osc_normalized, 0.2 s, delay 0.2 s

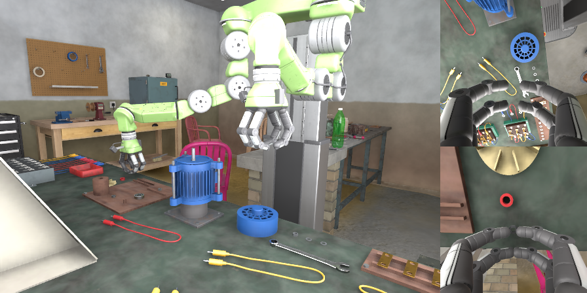R 416 -482 18, -9 0 -100, 6 -100 -1, 8, tips 18 -12 130, 18 12 131, -18 6 130, -18 -6 130. L 523 237 230, 1 4 -100, -96 28 0, 15, tips 18 16 131, 18 -15 131, -18 -16 131, -18 15 130. Base. Camera 1076 573 356, -75 -64 -18, -65 76 1

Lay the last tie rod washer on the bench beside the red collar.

[-0.001, 0.001, -0.031, 0.007, 0.010, 0.089, 1.00, 0.000, 0.000, 0.000, 0.000, 0.000, 0.000, 0.000, 0.000, 0.000, 0.000, 0.000, 0.000, 0.000, 0.000, 0.000, 0.000, 0.000, 0.000, 0.75, 0.000, 0.000, 0.000, 0.000, 0.000, 0.000, 0.000, 0.000, 0.000, 0.000, 0.000, 0.000, 0.000, 0.000, 0.000]
